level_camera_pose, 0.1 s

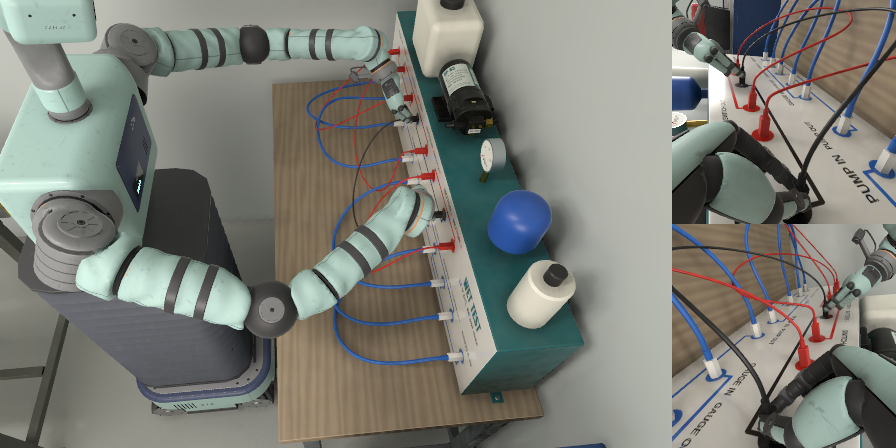R 207 803 584, 57 82 6, -10 0 100, 0, tips 15 31 103, 14 49 105, 6 38 53. L 184 803 882, 60 79 7, -12 0 99, 0, tips 15 -31 104, 14 -48 106, 6 -38 53. Base. Camera 1011, 0 82 57, 100 0 0
R552701396557582506490500600000t500500500i500500500m500500500 L546701471560579507488500599000t500500500i500500500m500500500 B500500500

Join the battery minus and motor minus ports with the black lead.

R555702396558582506491500600000t502533480i506466478 L549702471560579508487500599000t504463478i508536475
